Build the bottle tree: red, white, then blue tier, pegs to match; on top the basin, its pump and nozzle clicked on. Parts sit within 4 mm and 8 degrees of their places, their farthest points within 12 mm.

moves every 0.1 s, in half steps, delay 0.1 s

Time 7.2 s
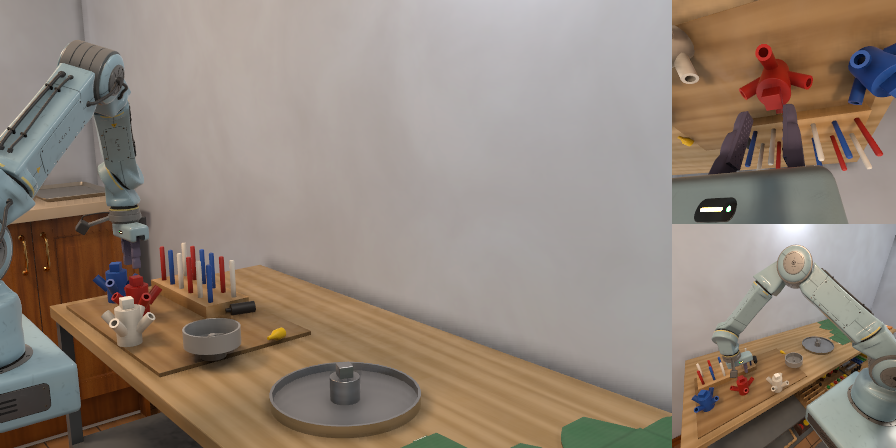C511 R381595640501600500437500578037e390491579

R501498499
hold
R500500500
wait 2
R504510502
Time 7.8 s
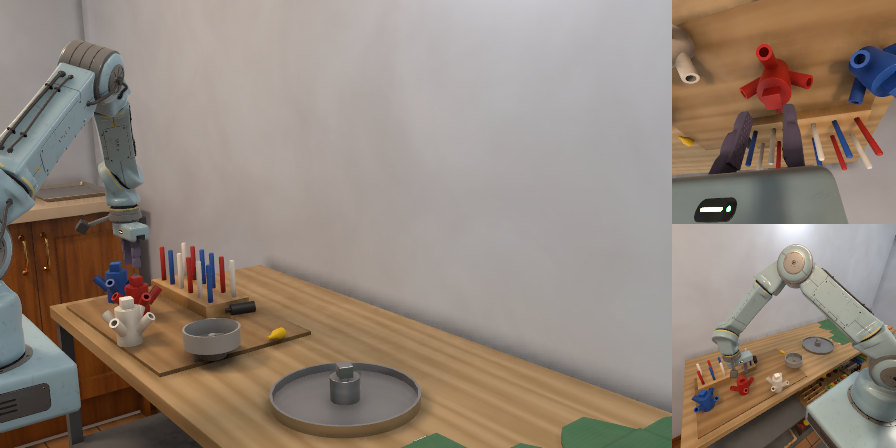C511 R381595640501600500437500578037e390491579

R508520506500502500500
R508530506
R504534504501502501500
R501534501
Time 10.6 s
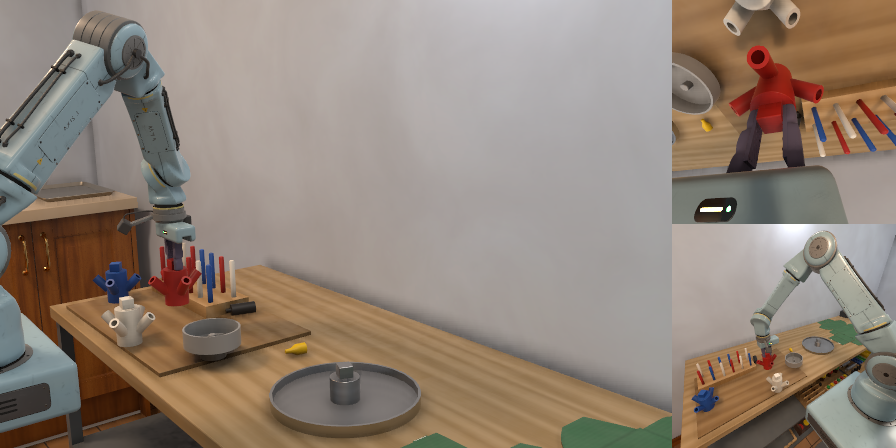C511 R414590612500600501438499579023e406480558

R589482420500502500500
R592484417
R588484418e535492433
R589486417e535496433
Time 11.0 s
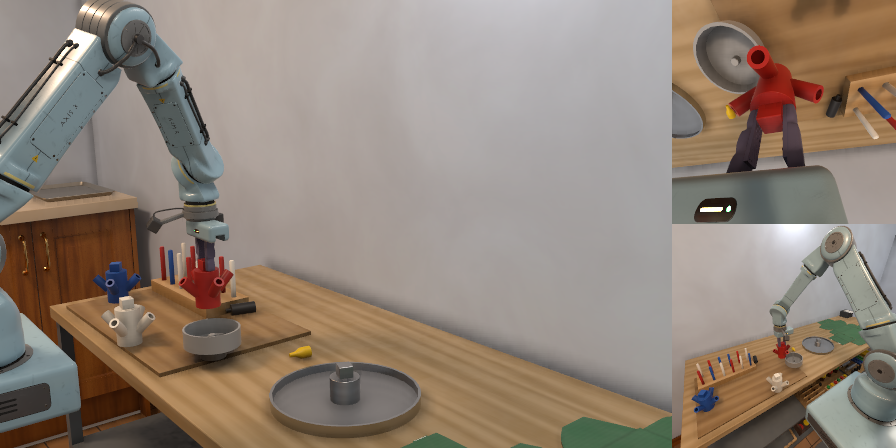C511 R434586594500600501439499579023e413476543

R594486416e532498436
R589488420e528502443
R591490418499502499500e528506443
R592490417
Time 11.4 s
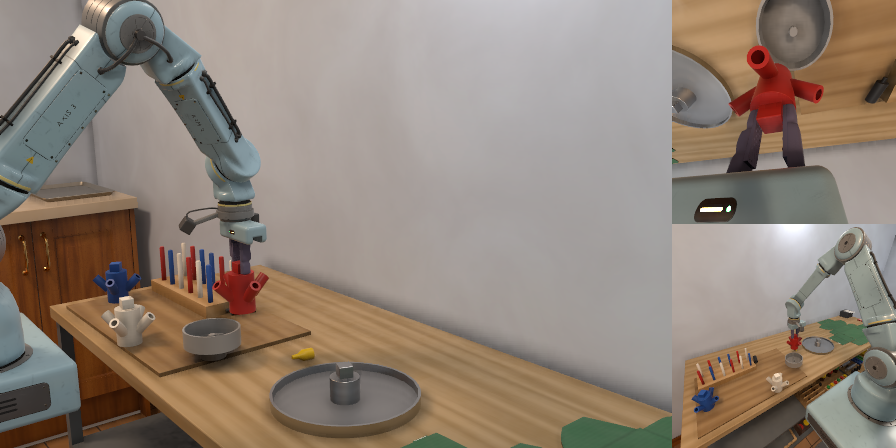C511 R454584575500600501439499579023e420475529

R589490417
R588492418
R592494417
R594496416
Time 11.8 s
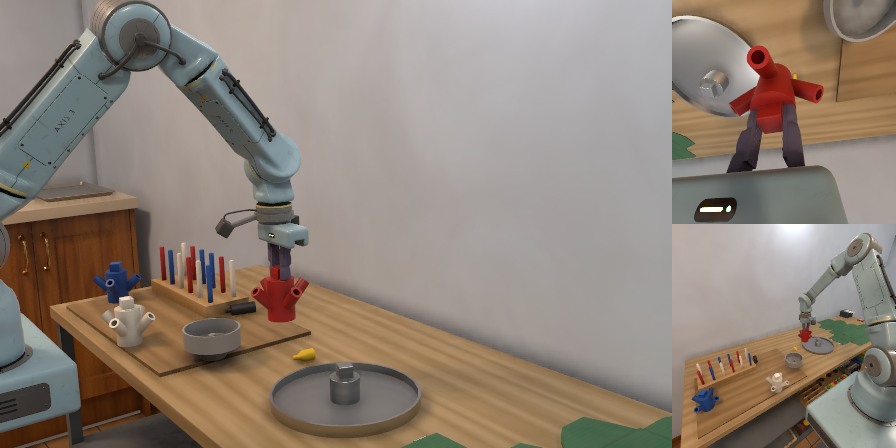C511 R474582557500600500440500580023e427478517

R592498417
R591502418
R588504421e538540456
R579510427
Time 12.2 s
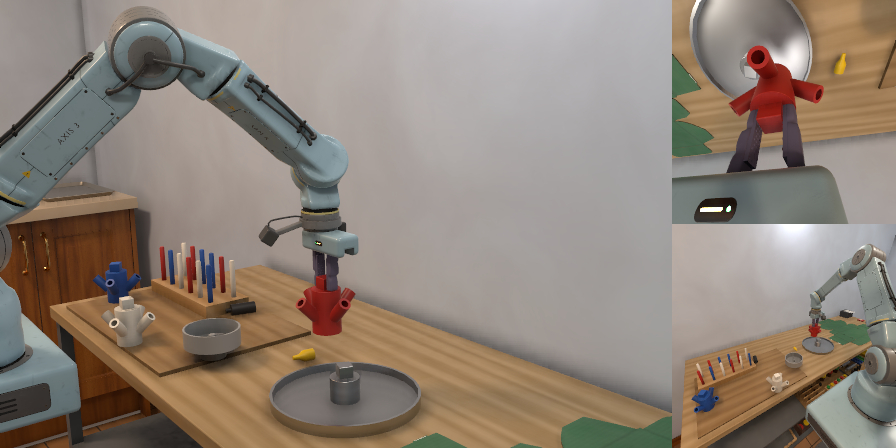C511 R495582538500600500440500580023e434484507

R568514438
R546518459
R529520475
R512512489
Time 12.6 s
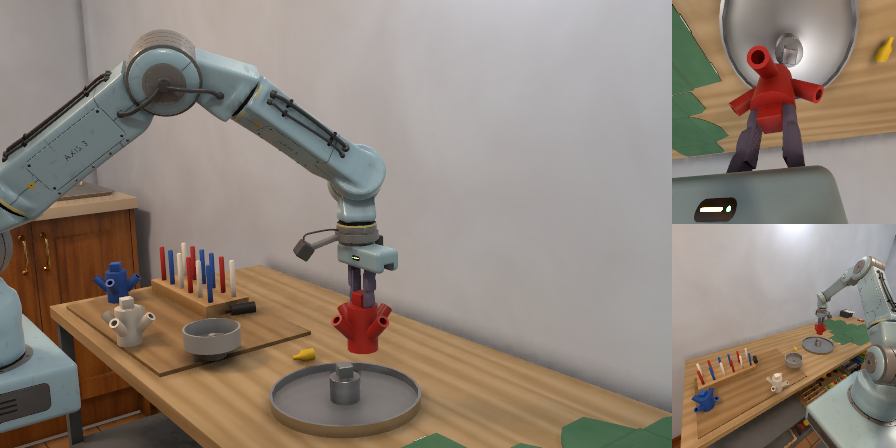C511 R508585526500600500440500580023e442493500

R503502497
hold
hold
hold
hold
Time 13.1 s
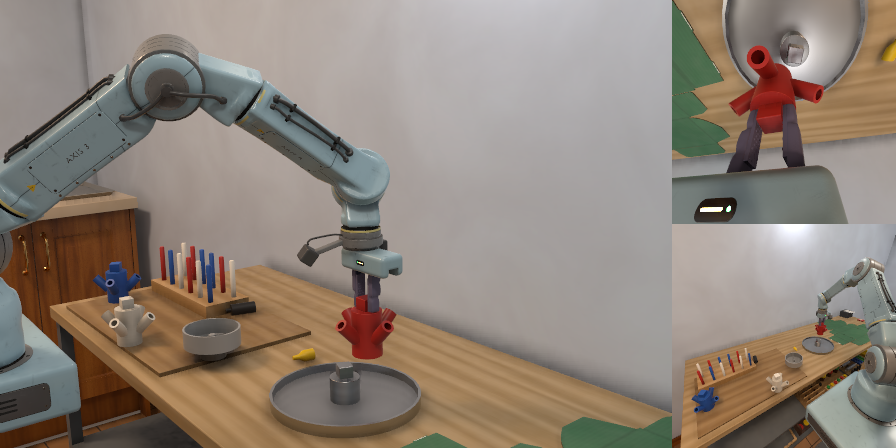C511 R509586525500600500440500580023e443495499

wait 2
R491498505500510500500
R480498511500520500500
R470500515500530500500
R469502516500540500500
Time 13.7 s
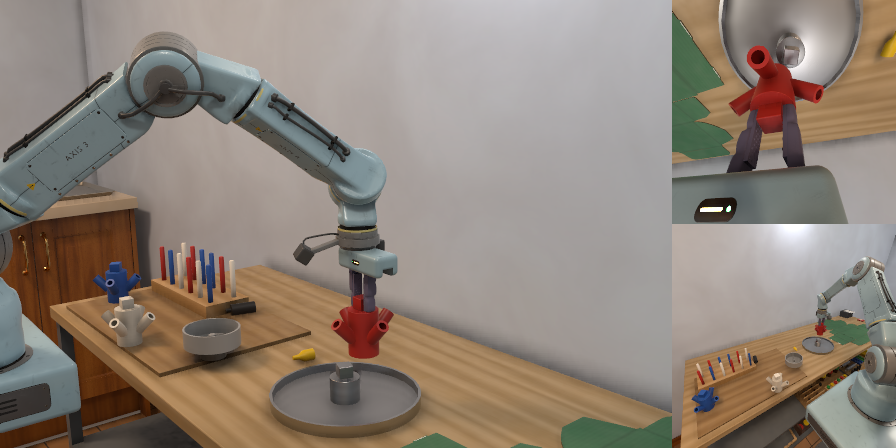C511 R507586527500600500446500584023e442493500

R473512512500538500500
R480520508500528500500
R489522505500516500500
R497520503
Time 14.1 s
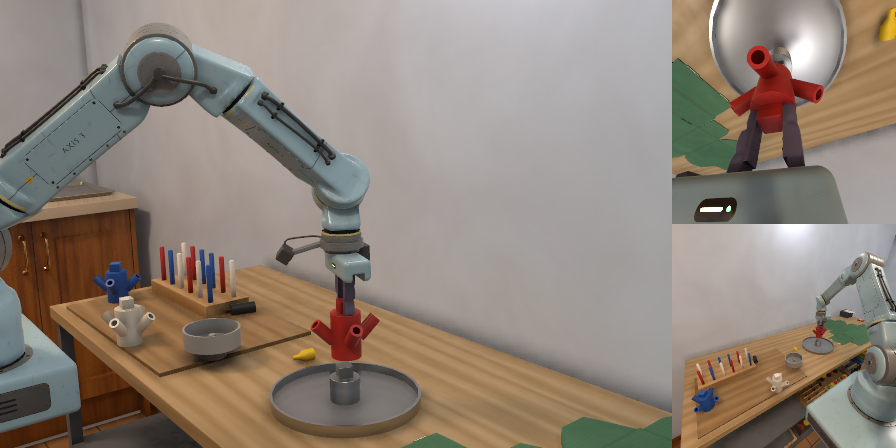C511 R501589530501600500470500595023e439490504

R500518500
R500516500
R500516500
R500520500
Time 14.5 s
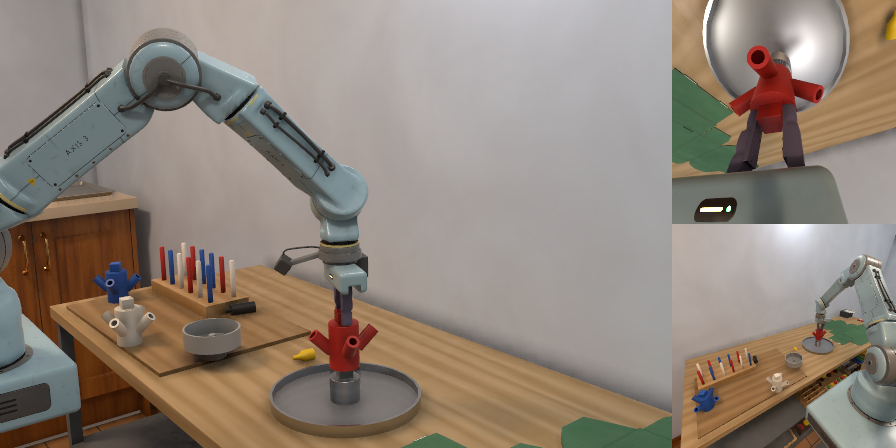C511 R500593530501600500472500596023e441492504

R500526500
R500530500
R499532499
R496532498
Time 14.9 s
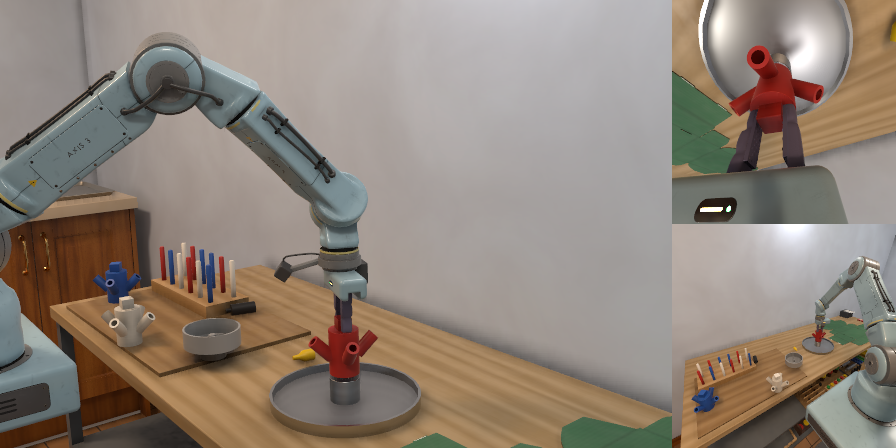C511 R500596530501600500472501596023e442493505

R496524498
hold
hold
R497512500
R500504500500500500514
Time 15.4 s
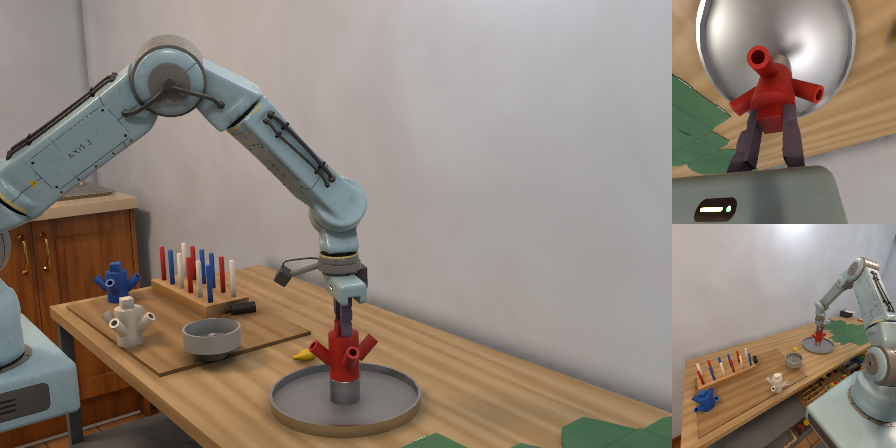C511 R500597530501600500472501596023e442494505

R500500500
hold
hold
R500498500
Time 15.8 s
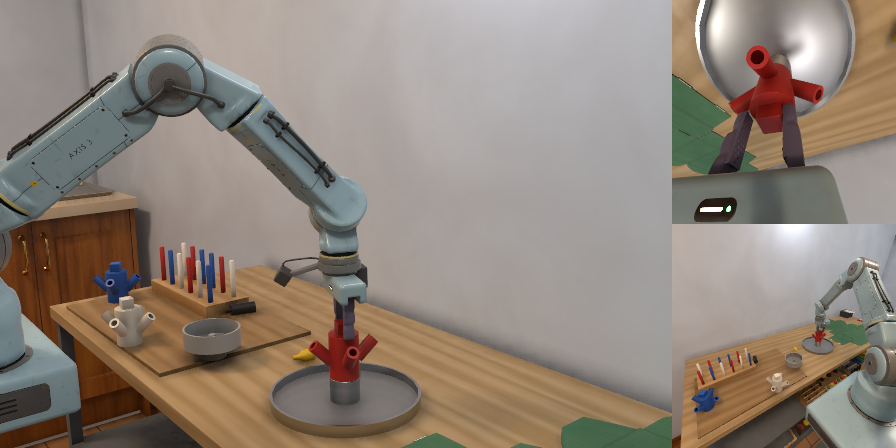C511 R500598530501600500472501596037e442494505

R498484504e496492493
R497468506
R493456507
R483454514
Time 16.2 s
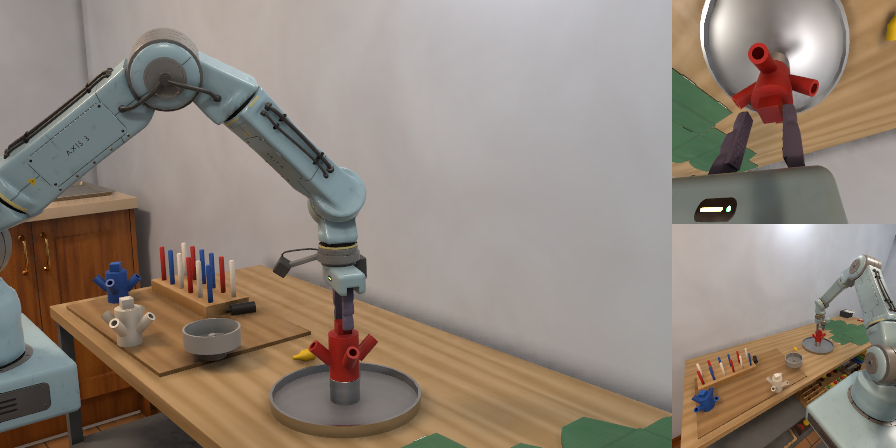C511 R500593530502600500472501596037e441492504

R457456530500498500500
R428462544500496500500
R408472558500494500500
R400480563500494500500
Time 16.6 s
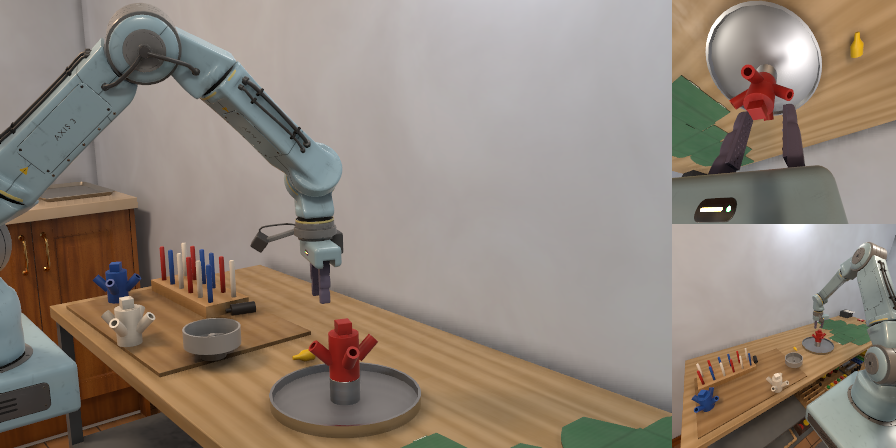C511 R488584538502600500470501595037e433483507

R397488566500492503500
R393490567500492503500
R394494566500492500500e453470532
R394496566500492500500
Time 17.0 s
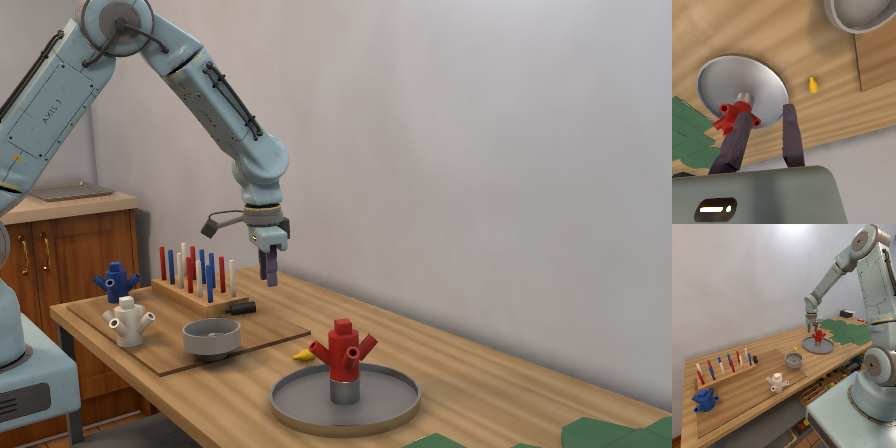C511 R465581553501600500465500594037e421473515

R394500566500492500500
R393502567500490503500
R394504566500490503500
R398506564500490500500
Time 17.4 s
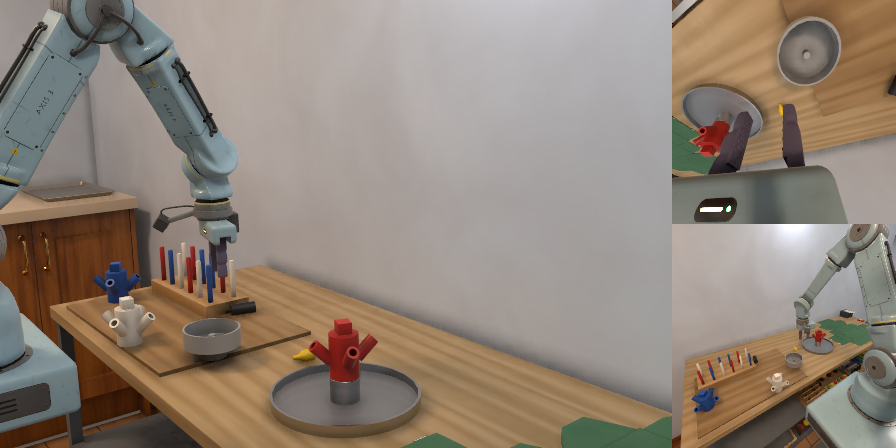C511 R441581568501600500459500591037e411468524

R394508569500490500500
R394510566501492501500
R397514563501492501500
R397516563500492500500e473508556
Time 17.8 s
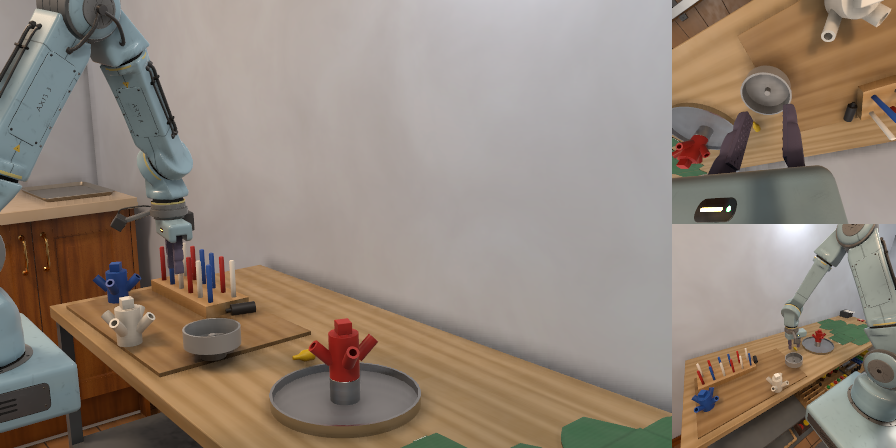C511 R418583583501600501453500588037e402466535

R397522566500494500500e473514562
R403528563499494501500
R421534551
R441540537501498501500
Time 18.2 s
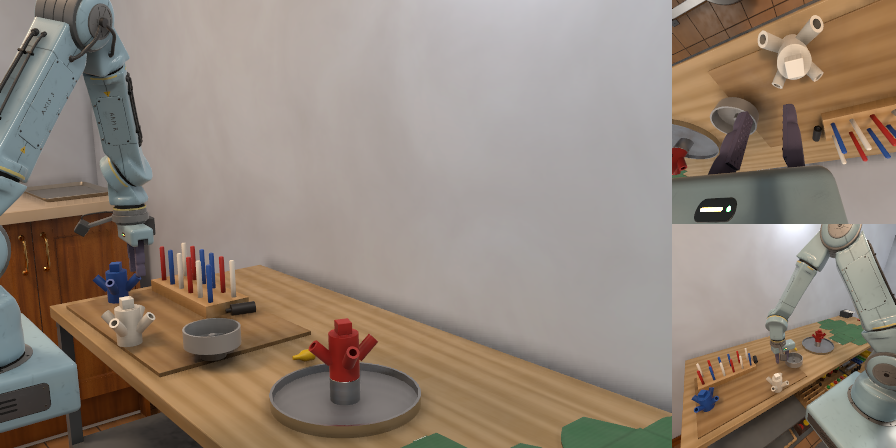C511 R395588597500600500448500586037e396469549

R468540519
R490534507
R500518500
R500506500500498500500
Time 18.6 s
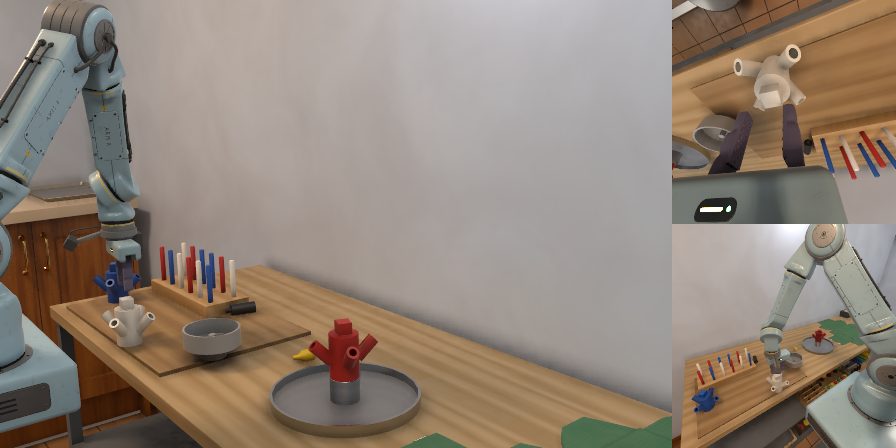C511 R389597600500600500448500585037e393474559

hold
hold
R501512499
R501528499
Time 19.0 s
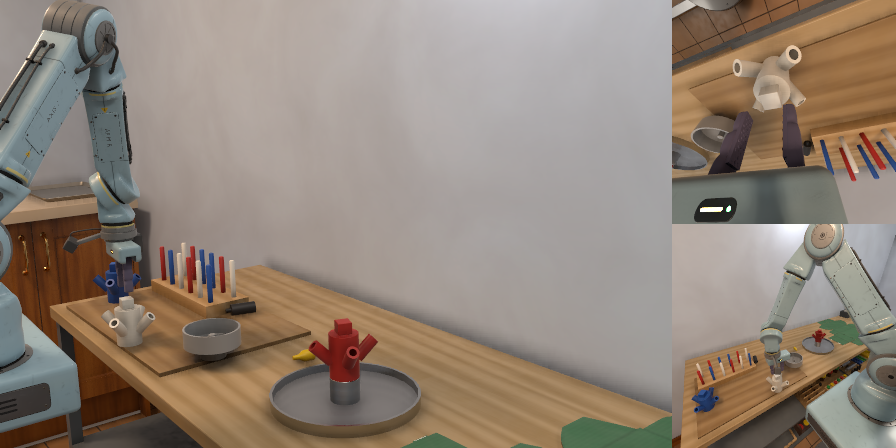C511 R389597600500600501447500585037e393475560

R501536499
R499536499
R500528497
R503520497
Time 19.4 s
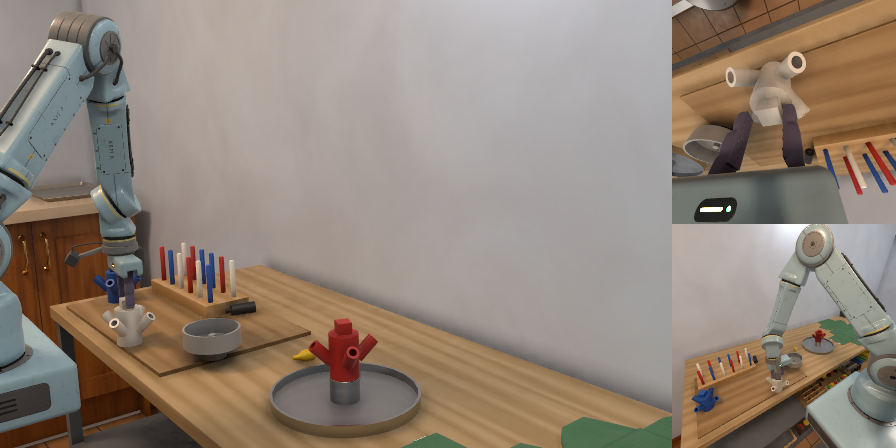C511 R390605600500600500447500585037e393479565

R503510497
hold
hold
R500500500500500500463
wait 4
